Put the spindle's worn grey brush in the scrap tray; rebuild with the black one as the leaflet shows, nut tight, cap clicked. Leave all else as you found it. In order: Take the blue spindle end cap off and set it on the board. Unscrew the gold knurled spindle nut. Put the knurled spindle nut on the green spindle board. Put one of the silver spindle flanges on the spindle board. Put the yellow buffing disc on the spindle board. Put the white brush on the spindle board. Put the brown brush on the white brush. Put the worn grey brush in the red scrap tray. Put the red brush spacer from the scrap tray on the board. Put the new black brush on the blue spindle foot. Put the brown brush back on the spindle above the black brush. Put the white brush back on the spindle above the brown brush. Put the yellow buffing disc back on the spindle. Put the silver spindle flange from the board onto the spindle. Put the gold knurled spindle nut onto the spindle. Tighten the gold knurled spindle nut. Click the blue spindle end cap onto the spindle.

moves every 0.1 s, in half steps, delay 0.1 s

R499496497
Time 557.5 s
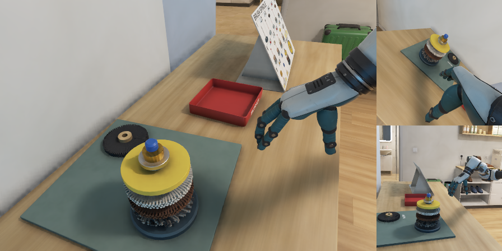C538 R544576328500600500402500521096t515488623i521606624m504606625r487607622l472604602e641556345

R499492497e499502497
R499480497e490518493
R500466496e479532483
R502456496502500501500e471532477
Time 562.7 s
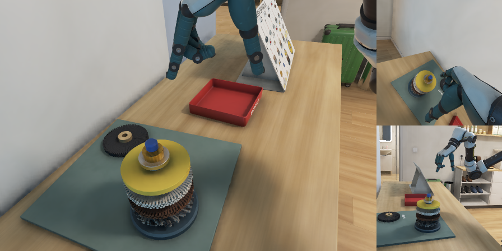C538 R507534323500600500400500502073t515488623i516605624m505547591r489543591l477548597e585543336

Rm501498493r501499488l501498477
Rm500499495l500501491
Rm500500496r501500498l500501496
Rr500500498l500501497
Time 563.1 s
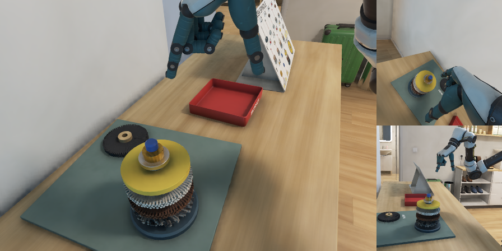C538 R506534323500600500400500502072t515488623i515605624m506543576r490540570l479538561e585543336

Rr500500496
hold
R499498497t500507502i500488502
R495504497t500512501i500483498
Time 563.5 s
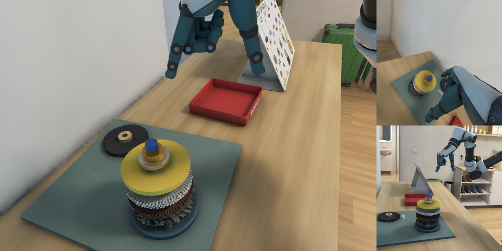C538 R506534323500600500400500502072t515488623i515605624m506544574r490540566l479539560e585543336

R488510497t500511501i500484496
R486514496t500510499i500487487
R484516497t500509494i501488485
R477522498t500512487i501490488
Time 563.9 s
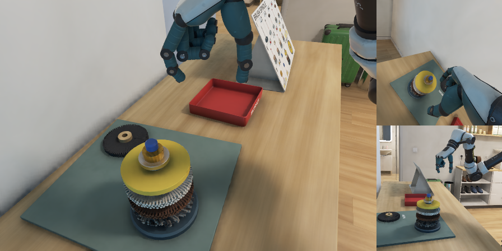C538 R504537323500600500400500502046t515502624i515582616m506544574r490540566l479539560e584545333

R471528500t501512484i501497495
R468532498t500511487i500498499
R468532498t499502500i500495499
R468532498t500507502i502488496m500500497r500501498l500500498
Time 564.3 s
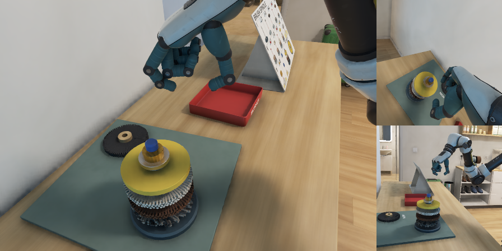C538 R498543324500600499400500502027t516517608i516575608m506544574r490540566l479539560e580549326

R468532498t500503498i500500499m500499500r500501500l501500500
R468534498t501510493i500496498m500500499r500500499l500500499
R468536498t500497496i499506502m500500502r500500501l500500501
R470534499t500498499i499502501
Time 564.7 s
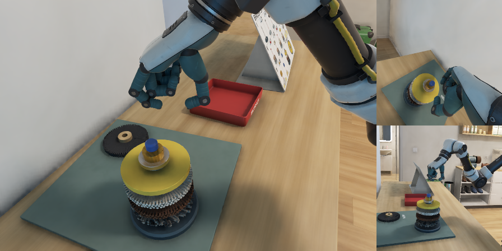C538 R491551324500600499400500502018t516524606i517569606m506543573r490540565l479539559e576553319

R470532499t500497501i499504502m500500501
R470530497
R472528498502500501500
R478522499
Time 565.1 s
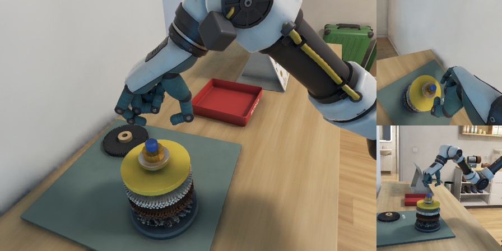C538 R484559324500600499400500502023t516521607i516573608m506544574r490540566l478539559e573554313

R485514499
R489510499
R490508498
R495504497
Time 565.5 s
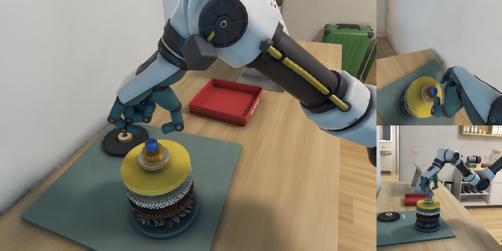C538 R480563324500600500400500502023t516521607i516573608m506544574r490540566l478539559e571554310

hold
hold
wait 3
R504494497
R504492495
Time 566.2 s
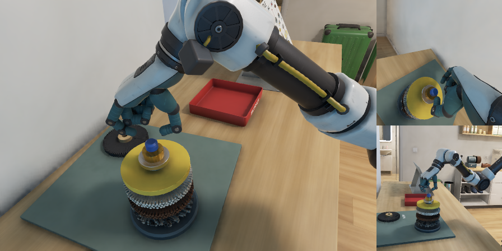C538 R480563324500600500400500502023t516521607i516573608m506544574r490540566l478539559e571554309

hold
R502496496
hold
R501496498
R501502498t501505500i501495500
R501514498
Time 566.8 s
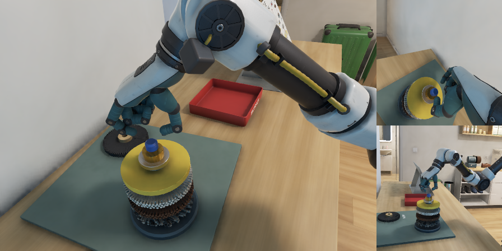C538 R480563324500600500400500502023t516521607i516573608m506544574r490540566l478539559e571554309

R501526498i501495500
R503530499i500495500
R503528499t500501500i500495500
R503520499t500502500i500495500
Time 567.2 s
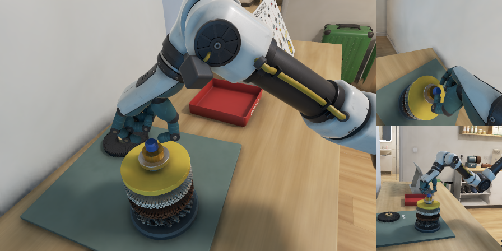C538 R480568324500600500400500502015t517526607i517567608m506544574r490540566l478539559e573556309

R501510498t501503500i501495500
Rt501504500i501495500
Rt500504500i500495500
Rt500500499i500499500
